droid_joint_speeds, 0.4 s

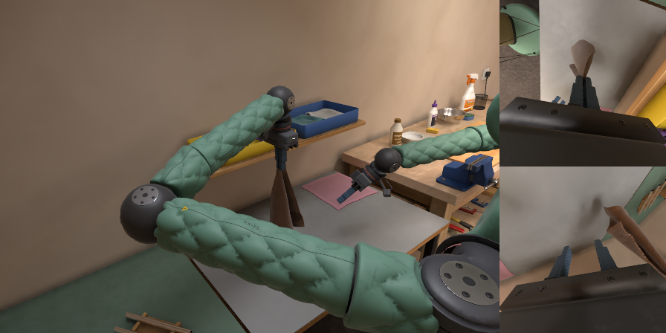R joints 85 67 -93 136 67 -43 56, 620 -156 211, 41 58 -70, -45 80 40, 44. L joints 100 38 -80 112 103 -101 -14, 679 79 403, 0 0 -100, 100 0 0, 4. Torso joints 654. Camera -49 678 856, 75 -50 -43, -57 -82 -6

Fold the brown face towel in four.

[-0.25, -0.22, 0.04, 0.18, -1.25, -0.17, 0.60, 0.60, 0.00, 0.00, 0.00, 0.00, 0.00, 0.00, 0.00, 1.00, -0.002]
